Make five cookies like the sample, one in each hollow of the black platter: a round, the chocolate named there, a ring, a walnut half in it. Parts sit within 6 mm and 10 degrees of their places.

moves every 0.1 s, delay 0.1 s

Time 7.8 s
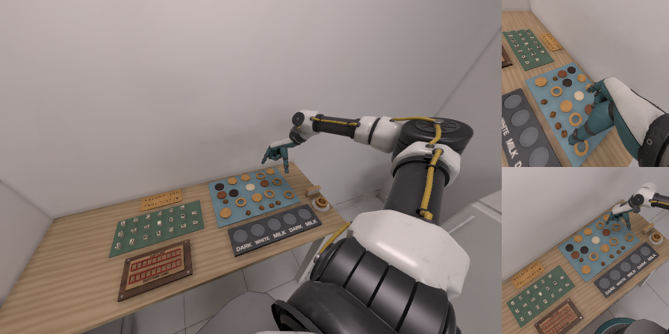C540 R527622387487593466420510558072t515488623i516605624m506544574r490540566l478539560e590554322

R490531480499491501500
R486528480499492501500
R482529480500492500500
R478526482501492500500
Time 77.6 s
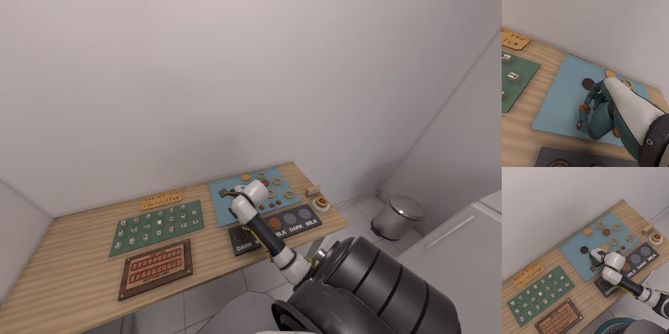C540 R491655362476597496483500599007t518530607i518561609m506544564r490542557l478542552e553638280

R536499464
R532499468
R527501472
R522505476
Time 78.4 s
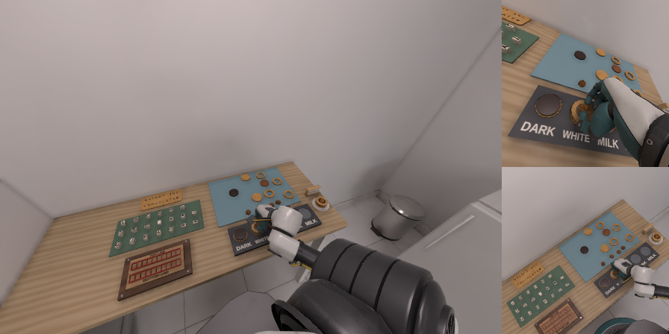C540 R509660343476597496483500598007t518530607i518561609m506544564r490542557l478542552e587621270

hold
hold
hold
hold
R498500500
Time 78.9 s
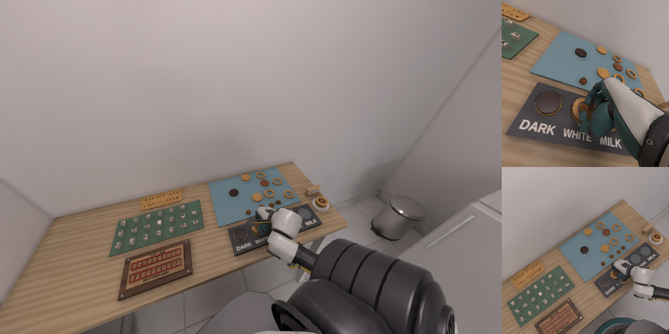C540 R510661343476597496483500598007t518530607i518561609m506544564r490542557l478542552e587622269

R497500501
hold
hold
hold
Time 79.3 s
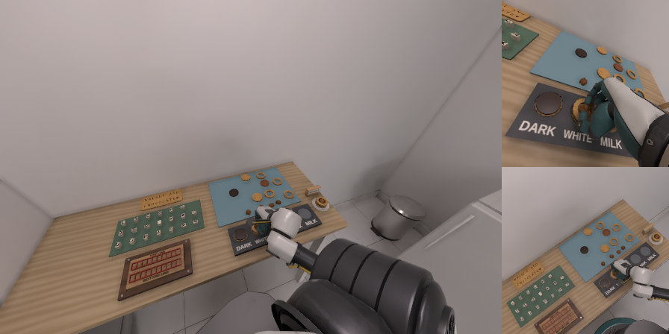C540 R509662344476597496483500598007t518530607i518561609m506544564r490542557l478542552e586623269

R499499500t499502499i501495498
R499498500t500501499i500498499
R498496500t500499500i500501500
R498493500t500496500i499503500
R498485500t500494500i500506500
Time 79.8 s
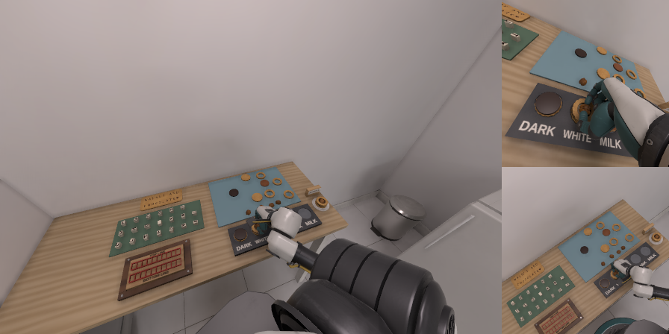C540 R509661344476597496483500599008t518530607i518561609m506544564r490542557l478542552e587622270

R499479502i499509499m500499504r500499504l500500502
R500482513500503500500t499497499i499506499m500499507l501498505
R501489527500506500500m500499507l500499504
R501495540500509500500m500500506r500500502
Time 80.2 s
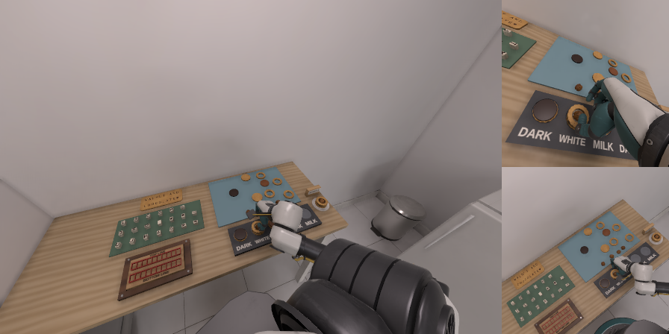C540 R510654347476597497485500599017t517524607i517570608m506543569r490541561l479540555e592616278

R501497548500510500500r500500502l500500502
R502499553500511500500
R503499554500511500500m500500501r499500502
R504499554500511500500r499500502l500500501
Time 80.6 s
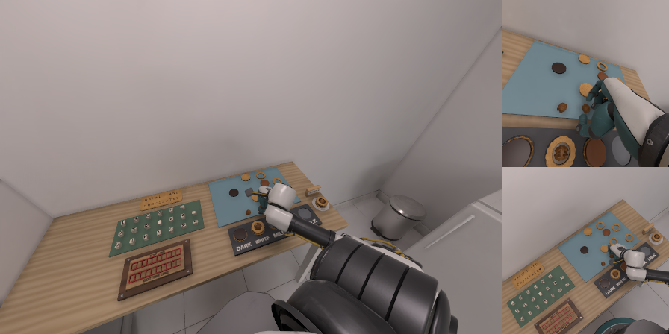C540 R511654370475597500501500600017t517524606i517570608m506543574r490541563l478540558e584618292

R504498553500512499500l500500501
R504499553501512499500r500500502
R503499553501512500500
R504499553501511500500r500499501l501499501
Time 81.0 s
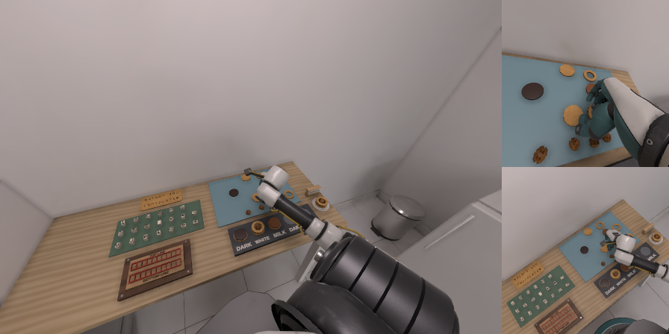C540 R513654389476597503516501599017t517524606i517570608m506543574r490541565l478540559e572622299

R504498553501511499500
R504499552501511499500
R503500549501511499500
R502505541501510500500
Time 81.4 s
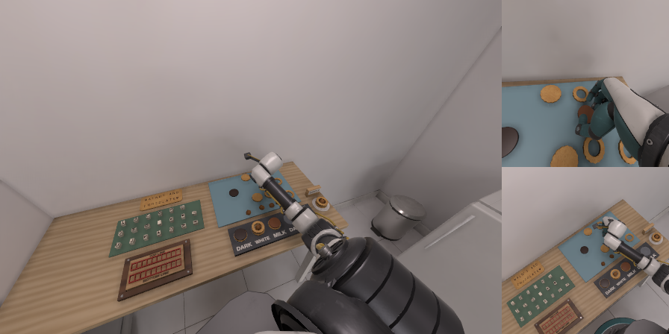C540 R515654411477597507531501595017t517524606i517570608m506543574r490540566l479539560e555623311

R502510531501508500500
R502513520501506499500
R501512512501504499500
R500507505
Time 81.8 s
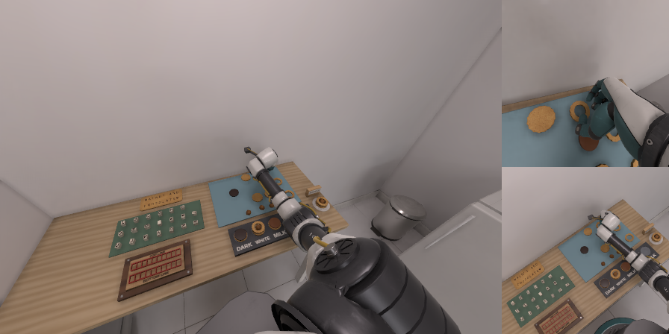C540 R516659424478597509541501591017t517524606i517570608m506543574r490540566l479539560e540619319

hold
hold
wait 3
R501497498
hold
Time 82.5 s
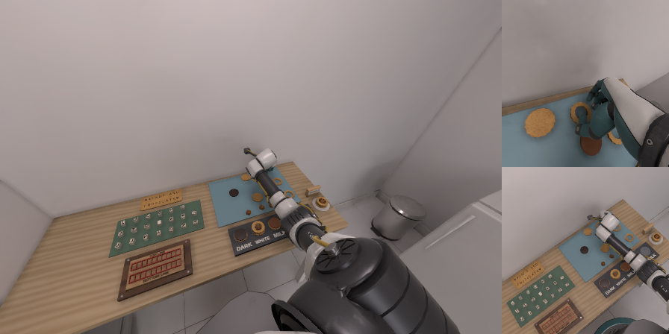C540 R516660425478597510541500591017t517524606i517570608m506543574r490540566l479539560e539620319

R501497498
hold
hold
R500507498500501500500t499495500i499505499
R500515497t498488507i498512507
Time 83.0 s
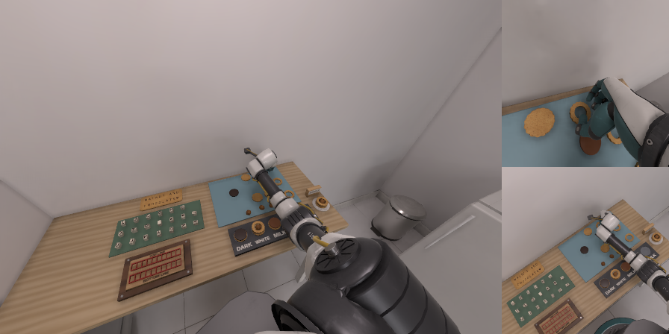C540 R516660425478597510541500591018t517524606i517570608m506543574r490540566l479539560e539620319

R500515497t498487509
R500509498i499508506
R500504499t499496503i500504502
hold
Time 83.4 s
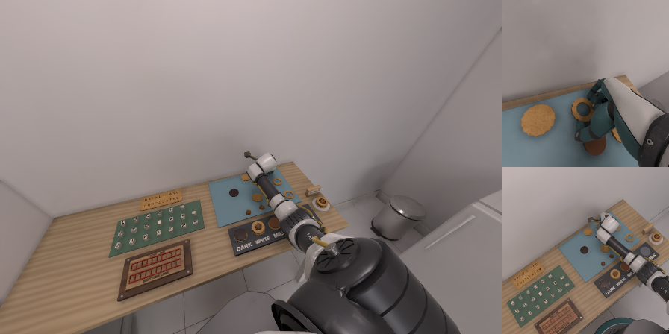C540 R516666424478597510542500591037t515511615i515582615m506543574r490540566l479539560e538620318

Rt500499500
hold
hold
R499503499t501505493i501495493
R498507499
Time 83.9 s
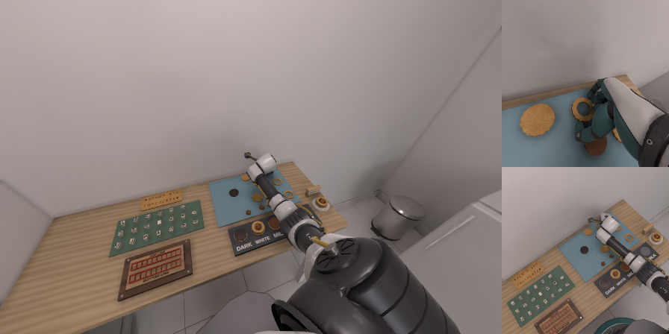C540 R516666424478597510542500591038t515510614i515584616m506543574r490540566l479539560e538620318

R498507499t501505494i501495494
R499503499t499500500i499500500
Rt499501503i499498501m500500499r500500499l500500499
R500500499t499502503i500497501m500500497r500500497l500500497
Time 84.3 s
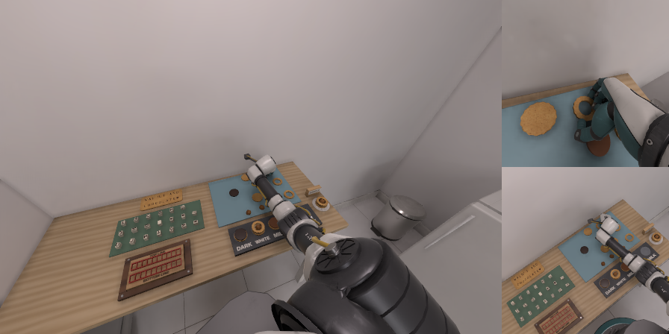C540 R516668425478597510542500591031t516515607i516579609m506543574r490540566l479539560e537620319

R500499498t500503501i501495498
R500497498500499499500t500503500m500500497r500500497
R500492499m500500497r500500497l501501498
R500486499t500503499m500500497l501501498
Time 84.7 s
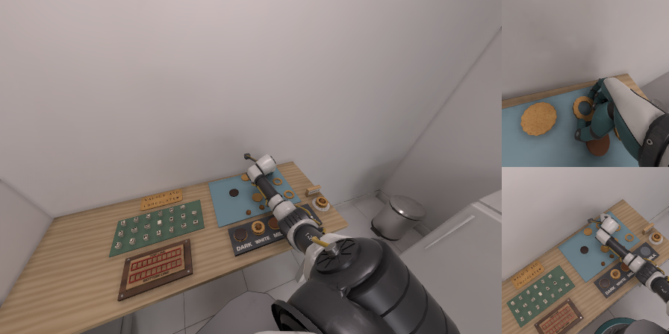C540 R516667425478597510542500591030t516515609i516578609m506543571r490540563l478539557e537620319

R500487499i500498500m500500497r500501497l501501498
hold
R500497498m500501498l500501498
hold
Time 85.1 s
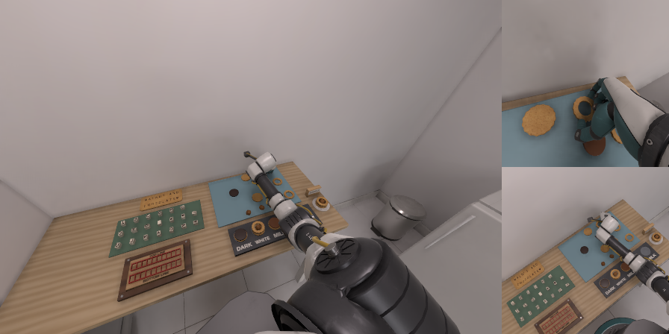C540 R516664424478597510541500591031t516515609i516578609m506543567r490541560l479540554e538620319

hold
R499490494500498500500
R497481489500495500500r500501499
R495473480500492500500
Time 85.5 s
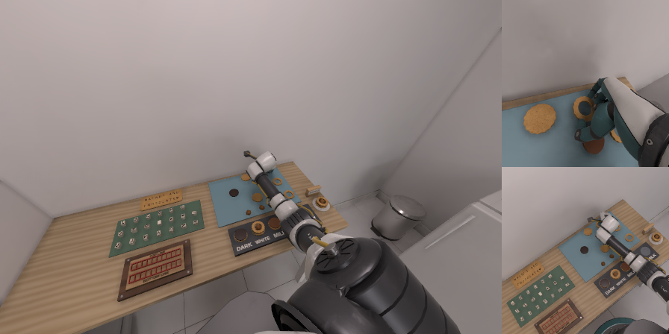C540 R516662423478597509540500592031t516515609i516578609m506544566r490541559l479541553e539620318

R493472471500490500500
R489480459500488500500
R486491451500487500500
R484497446500486501500
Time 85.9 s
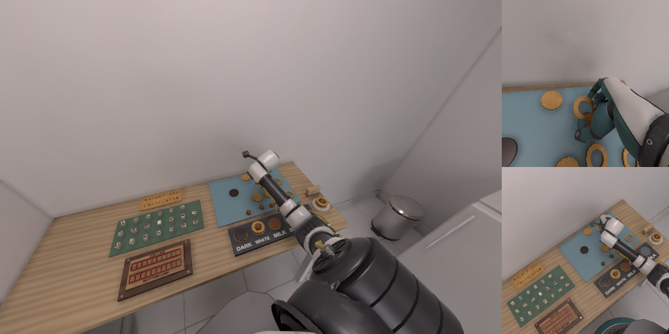C540 R511654408477597506524499597031t516515609i516578609m506544566r490542558l479541553e553624310

R484498445499485501500
R485499445499485500500
R485500445499486500500
R484499446499486501500
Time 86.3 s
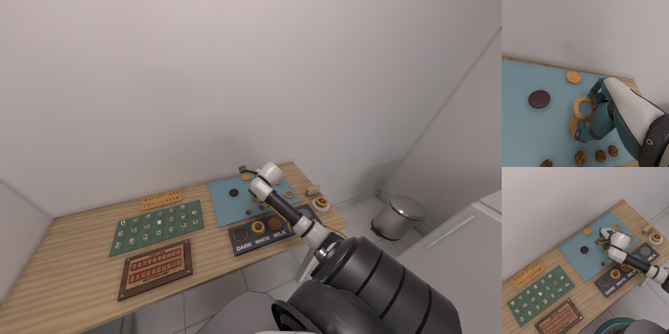C540 R506653389477597502506499600031t516515609i516578609m506544566r490542558l479541553e563626301

R484499446499486501500
R484499447500486500500
R484500446500486500500
R484499447499486500500
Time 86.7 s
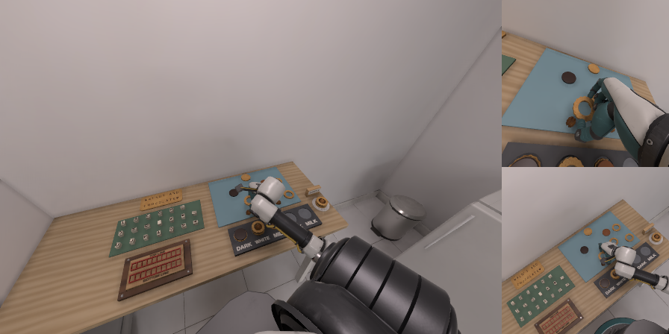C540 R500653364476597497485499599031t516515609i516578609m506544566r490542558l479541553e569630286

R485499449499486500500
R485500453500487500500
R487502458500489501500
R489507466499491500500
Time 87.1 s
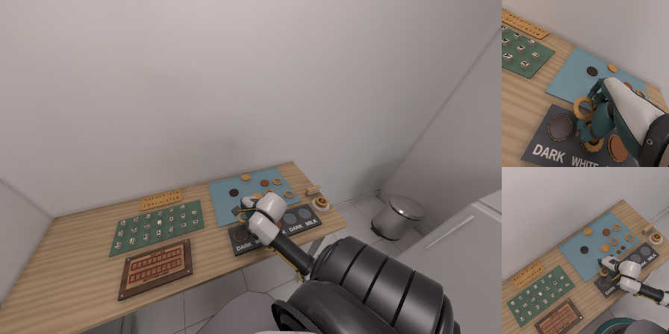C540 R494654345477597493467499595031t516515609i516578609m506544566r490542558l479541553e565635270

R491512473499492500500
R494516484500493500500
R497517492500495500500
R498514498499497500500
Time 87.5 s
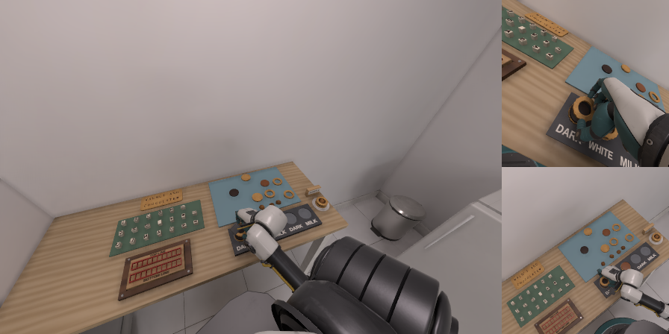C540 R493660337478597490458499591031t516515609i516578609m506544566r490542558l479541553e562637260

R499510500
R499504500
hold
hold
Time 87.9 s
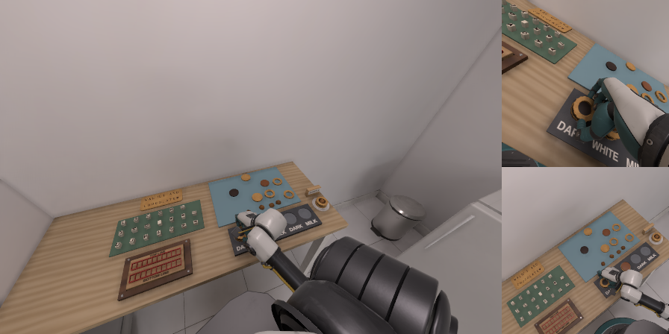C540 R492663337478597489457500590031t516515609i516578609m506544566r490542558l479541553e562637259

hold
R498499500
Rt500502500
Rt500501500i500499500
R499497500t500499502i500501502
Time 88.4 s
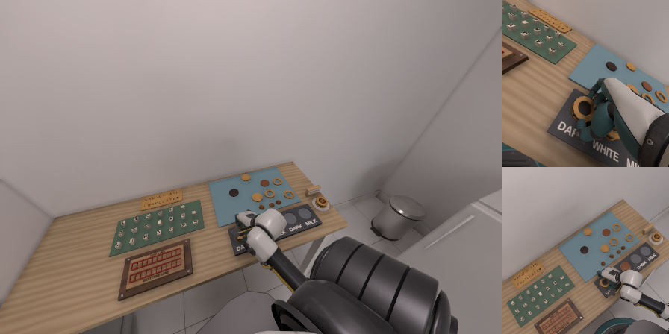C540 R492663337478597489457500590031t516515609i516578609m506544566r490542558l479541553e562637259

R499495500t499497505i499503505
R499491500t499496506i499504506
R499484499t500498503i500503505m500500501r500500501l500500501
R500478501501501500500t500498502m500499504r500500503l500500502
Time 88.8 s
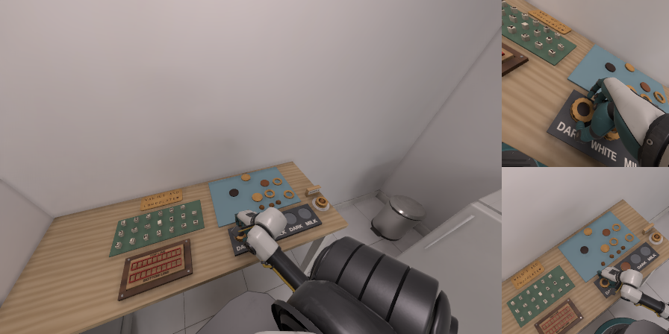C540 R492659337478597489457500590037t515511615i515583615m506544566r490542559l479541553e562637261

R504480507501505500500i500501501m500500506r500500504l500500503
R510487515500510500500m500500506l500498504
R516493522500515500500m500500504
R520496527500518500500r500500502l501499503
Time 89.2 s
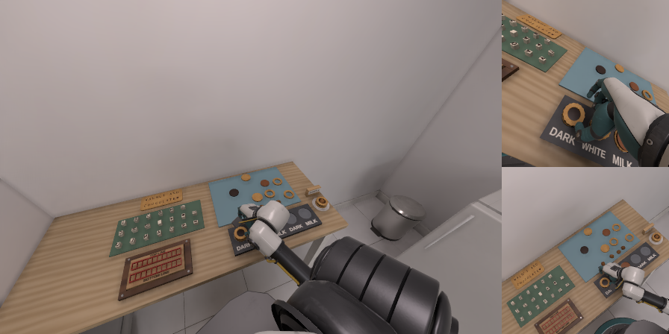C540 R497654342476597493469500595038t515510615i515584616m506544573r490542562l478539557e568634268

R522498530500519499500m500500501r500500502
R521498530500519499500
R522499530500520500500r500499501l500500501
R522499530500520500500r500499501
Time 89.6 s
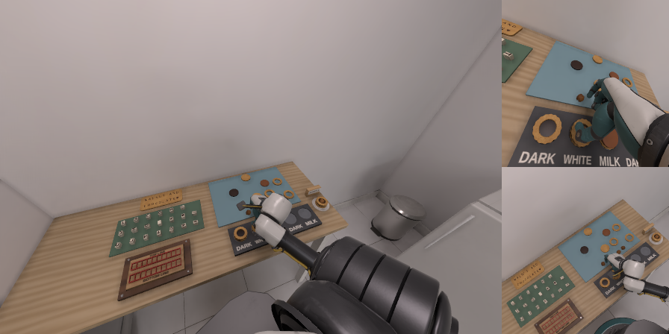C540 R506653355476597499496500600039t515510615i515584616m506544574r490542564l479539559e577628278

R522500529500520500500
R520502528501519499500r500499501
R517507523501517499500
R512511518500514500500
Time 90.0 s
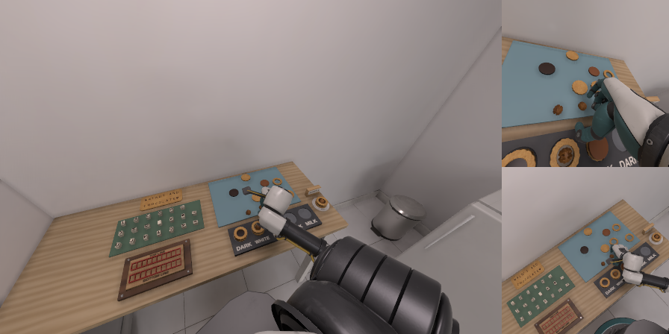C540 R514654365476597505520500598039t515510615i515584616m506544574r490540565l479539559e579625284

R508512512500511500500
R505510507500508499500
R502505503
hold
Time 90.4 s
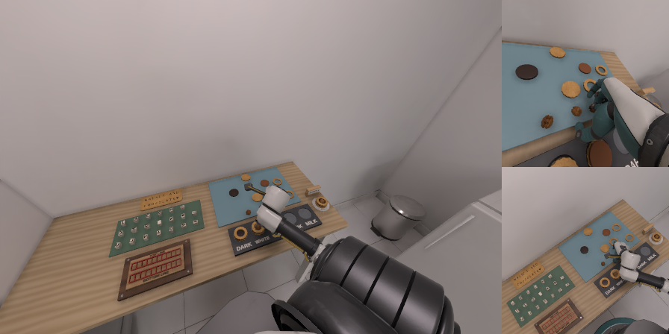C540 R517659370477597508534500594039t515510615i515584616m506544574r490540566l479539559e574628285

hold
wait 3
R498499500
hold
R498499500
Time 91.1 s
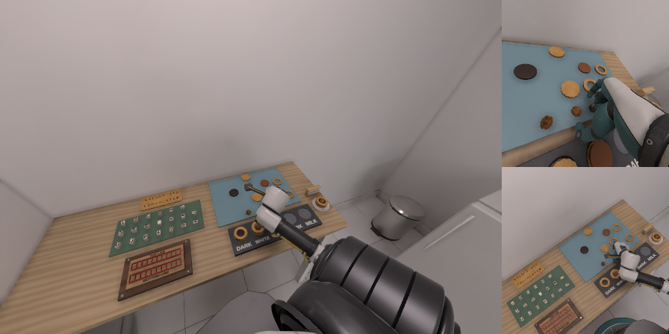C540 R517660370478597508533500594039t515510615i515584616m506544574r490540566l479539559e574628284

hold
hold
R494508502t501503495i501495492
R490517503500501500500t502511491i502489492
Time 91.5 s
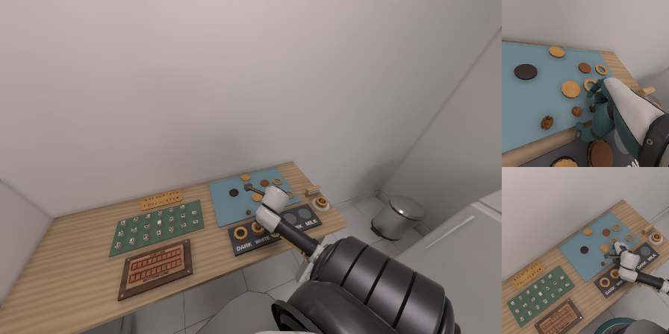C540 R517660371478597508533500594038t515510615i515583616m506544574r490540566l479539559e572629284

R491519502t502511492i502489493
R495515501t499500500i500501500
R499509500t500503498i500496499m500500498r500501498l500500498
R499503499500500501500t500499498i500498499m500500501r500500501l501500500
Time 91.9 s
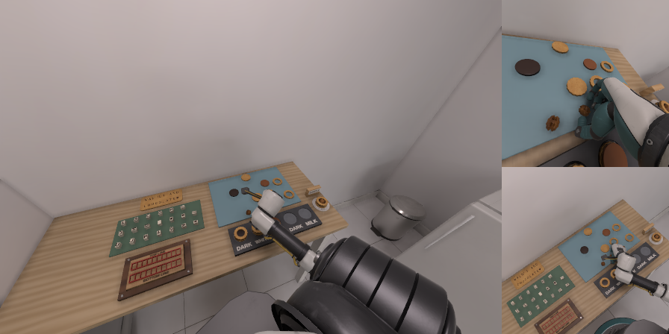C540 R514667372478597508534500594026t516518609i516575609m506544574r490540566l479539559e566633281

Rt501504497i501494498m500500499r500500499l500500499
Rt500503499i500499500m500500501r500500501l500500501
Rt500501500i500499500
Rt500502500i500496500
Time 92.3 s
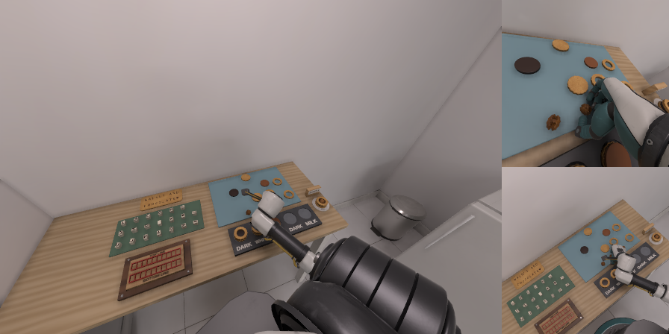C540 R514668371477597508534500594020t516522606i517571607m506544574r490540566l478539559e566633281

Rt501504500
Ri501495500
Rt501504500i501496500
Rt500503500i500496500
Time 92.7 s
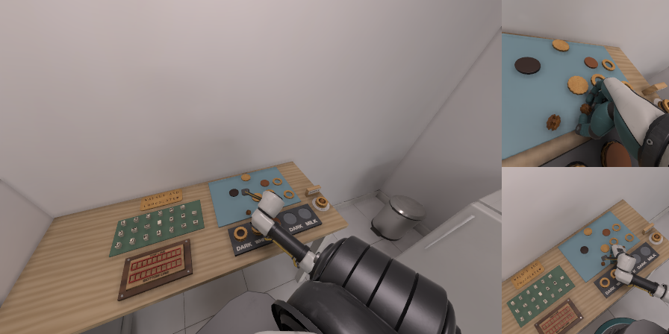C540 R514668371477597508534500594014t517526606i518565607m506544574r490540566l478539559e566633281

Rt500503500i500496500
Rt500503500i500496500
Rt500503500i500495500
Rt500504500i500495500
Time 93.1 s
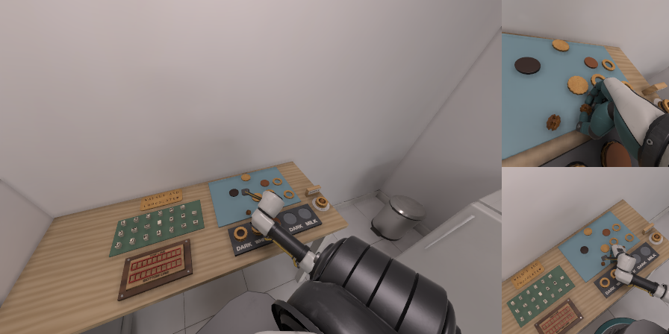C540 R514668371477597508534500594008t517529606i518561608m506544574r490540566l478539559e566633281

Rt500500499i500499500
Rt501502498i501498498m500500499r500500499l501500499
Rt501503498i501497498m500500497r500500497l501500497
R499498500t501504499i501496498
